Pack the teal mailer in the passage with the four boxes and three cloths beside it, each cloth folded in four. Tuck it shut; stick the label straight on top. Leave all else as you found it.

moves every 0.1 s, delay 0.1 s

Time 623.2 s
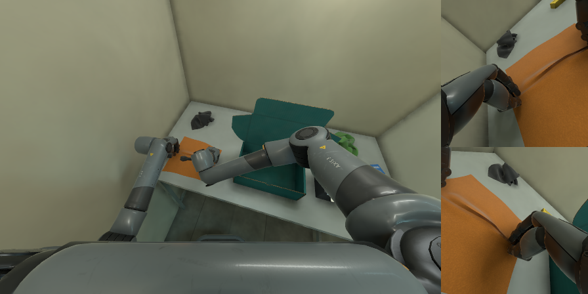C555 R487667346500600500529500596003t517534624i524555625m506553625r487553621e561580308 L439668361500600500471500404001t517464624i524446625m506447625r487446621e430621250 E500554

Rt500505500i499494500m500495500 Lt500495500i499506499m500505500r500505500
Rt500506500i499494499 Lt500493499
Rt500504499i500496499m500499499 Lt501489497i500505498m500504498
Rt502516494i499491496m500494497 Lt503477491i499511495m500507496
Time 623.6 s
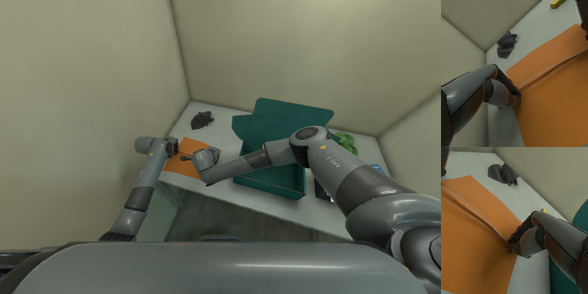C555 R487667347500600500529500596000t516536625i524551625m506550626r487548621e561579308 L439668361500600500471500404000t516462625i524451625m506450626r487452621e430621250 E500554

Rt504529488i499483493m500490495 Lt505466484i499518492m500511494
Rt505537481i498478489m500487493 Lt506464481i498521490m500511494
Rm500488494
hold
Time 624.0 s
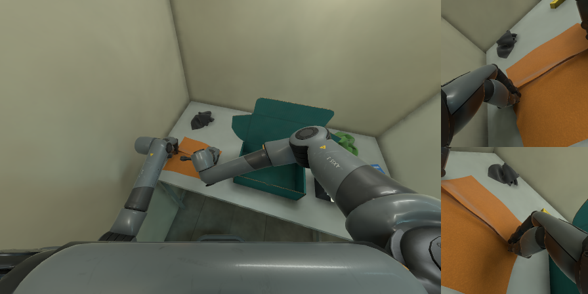C555 R487667347500600500529500596000t517538624i524550625m506549625r487548621e561579308 L439668361500600500471500404000t515457623i524451624m506453624r487452621e430621250 E500554

Rt505536482
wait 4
L499497501
L499493500
L500490501
L500490501
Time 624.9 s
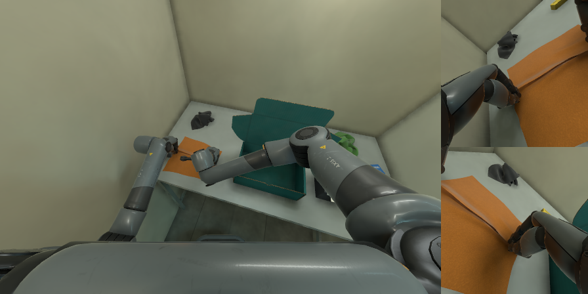C555 R487667346500600500529500596000t517538624i524550625m506549625r487548621e561579308 L439666360500600500471500404000t515457623i524451624m506453624r487452621e430621250 E500554

L501493502t505476489i499513494m500504497r500497500
L503498502t503489496i500503499m500500499
L504500502499499500500t501506500i501493500m500489502r499490501
L504500502t501503500i500498500m500496500r500497500
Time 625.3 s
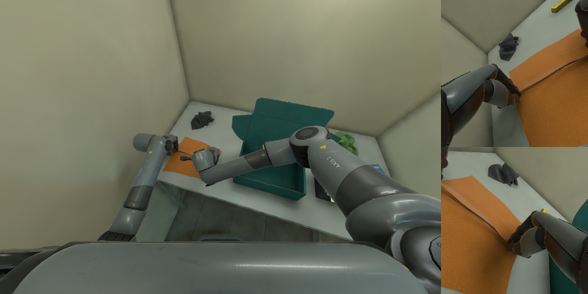C555 R487667346500600500529500596000t517538624i524550625m506549625r487548621e561579308 L440664361500600500471500404000t516457623i524448625m506451624r487450621e430621250 E500554

L504500503499500500500t501508500i501495499m500492500r499493500
L504500503t501503500i500498499m500499499r500499499
L503499503t500507501i501493500m500493500r499493500
L503499502t500511500i501489500m500489500r499492500
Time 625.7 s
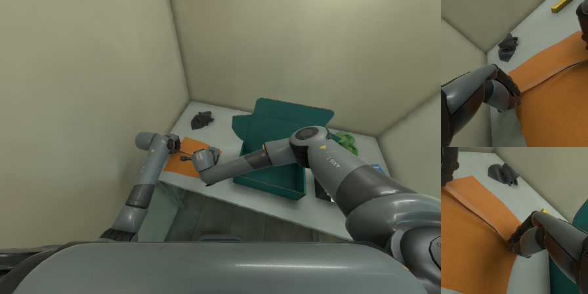C555 R487667346500600500529500596000t517538624i524550625m506549625r487548621e561579308 L441664362500600499472499404002t517463623i524444624m506444624r487443621e431621252 E500554

Lt500516500i501484500m500487500r499486500
Lt500518500i502482500m500486500r499484500
L500501501t500514500i501486500m500486500r499487500
Lr499491500
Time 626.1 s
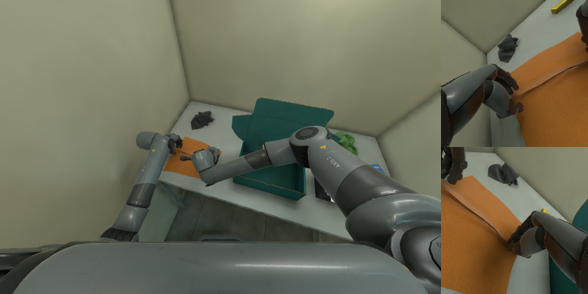C555 R487667346500600500529500596000t517538624i524550625m506549625r487548621e561579308 L442663362500600499472499404036t517480624i526426625m506428625r485427621e431621252 E500554

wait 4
L500500500
hold
hold
L500504500
